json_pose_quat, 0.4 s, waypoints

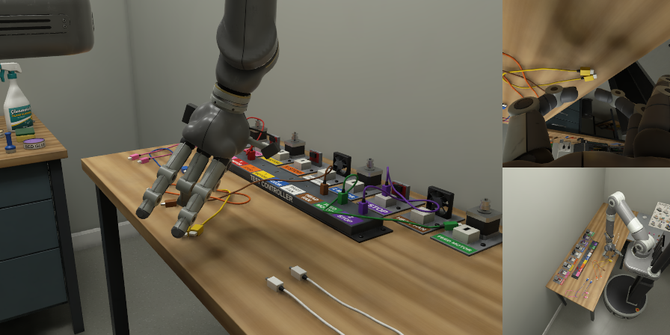R 306 -73 65, -21 27 -94, -84 -54 3, 26, tips 0 -26 158, 30 123 159, 0 24 160, -30 125 157. Base. Camera -84 -749 378, 57 76 -31, 80 -60 -1
{"arm": {"position": [0.306, -0.073, 0.065], "rotation": [0.070, -0.863, 0.474, 0.162], "gripper": 0.026, "thumb": [0.000, -0.026, 0.158], "index": [0.030, 0.123, 0.159], "middle": [0.000, 0.024, 0.160], "ring": [-0.030, 0.125, 0.157]}, "base": [0.000, 0.000, 0.000]}

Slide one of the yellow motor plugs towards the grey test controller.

{"arm": {"position": [0.309, -0.075, 0.014], "rotation": [0.070, -0.859, 0.483, 0.158], "gripper": 0.027, "index": [0.030, 0.125, 0.157], "middle": [0.000, 0.023, 0.160]}}
